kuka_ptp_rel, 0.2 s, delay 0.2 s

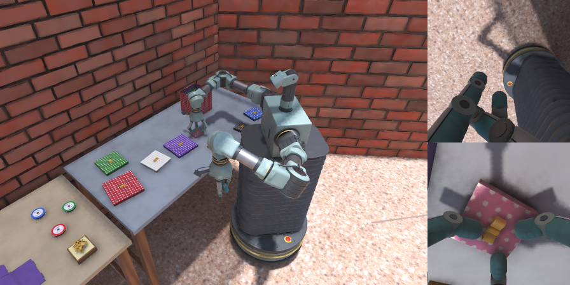R joints 93 53 -95 107 -123 106 -14, 475 -281 847, 0 -1 -100, -82 -58 0, 36, tips 0 -26 132, 22 13 132, -22 13 133. L joints 143 64 -117 97 -119 139 -68, 402 422 1085, 0 0 -100, 69 -72 0, 32, tips 0 -34 130, 16 -14 157, -15 -7 155. Torso joints 259. Base. Camera 487 1148 1936, -6 -76 -64, -100 9 -1

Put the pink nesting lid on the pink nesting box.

R: PTP_REL {A1 -0.05, A2 -0.01, A3 -0.01, A4 -0.05, A5 0.00, A6 -0.04, A7 -0.01}
R: GRIP(36.0)
L: PTP_REL {A1 -0.05, A2 -0.05, A3 0.01, A4 -0.05, A5 0.02, A6 -0.03, A7 0.01}
L: GRIP(32.4)
